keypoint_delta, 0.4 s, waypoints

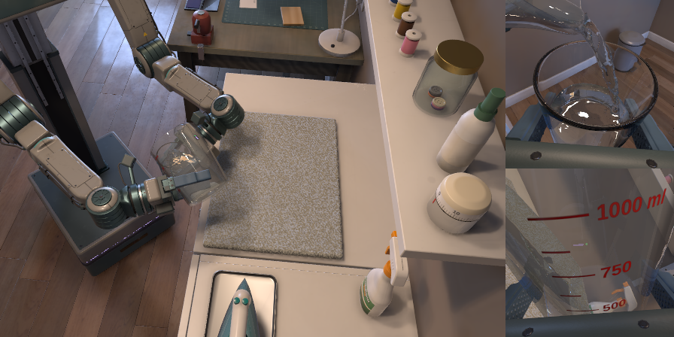R -81 740 514, 95 -4 31, 8 -93 -37, 107. L -178 853 623, -66 44 -61, -67 0 74, 74. Camera 929, 3 80 60, 100 -3 0

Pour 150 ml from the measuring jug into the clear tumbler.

R501503499496494500503518498 L500499500506499494492499508
